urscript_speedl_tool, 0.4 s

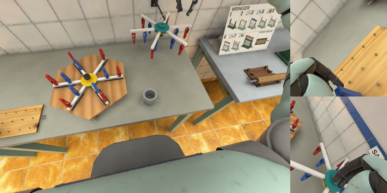R 158 235 513, 0 100 0, -71 0 70, 26, tips 13 20 105, 18 59 105, 3 59 105. L -682 517 107, 0 100 0, 19 0 -98, 12, tips 12 -22 104, 13 -57 106, 6 -36 62. Base. Camera 587, 2 88 48, 100 -2 0

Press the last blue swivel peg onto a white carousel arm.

speedl(in_tool([0.000, 0.000, 0.000, 0.00, 0.00, 0.00]), a=5) # right
rq_move(173) # right
set_thumb([0.000, 0.000, 0.000]) # right
set_index([0.000, 0.000, 0.000]) # right
set_middle([0.000, 0.000, 0.000]) # right
speedl(in_tool([0.000, 0.000, 0.001, 0.00, 0.00, 0.00]), a=5) # left
rq_move(239) # left
set_thumb([0.000, -0.011, 0.000]) # left
set_index([0.002, 0.014, 0.000]) # left
set_middle([0.000, 0.000, 0.000]) # left
set_base([0.000, 0.000, 0.000])
